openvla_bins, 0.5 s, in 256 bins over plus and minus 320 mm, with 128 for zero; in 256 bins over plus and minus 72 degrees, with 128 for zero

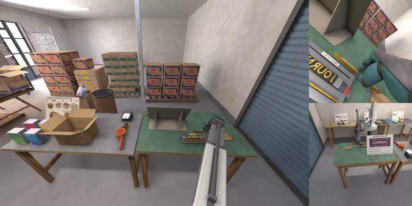R 464 258 959, 5 87 49, 1 -49 87, 0, tips 16 40 121, 21 54 121, 4 54 122, -13 52 119, -28 52 107. Base. Camera 786, 0 -86 -51

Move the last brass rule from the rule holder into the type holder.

91 135 130 126 128 125 0 128 128 128 128 128 128 128 128 128 128 128 128 128 128 128 128 128 128
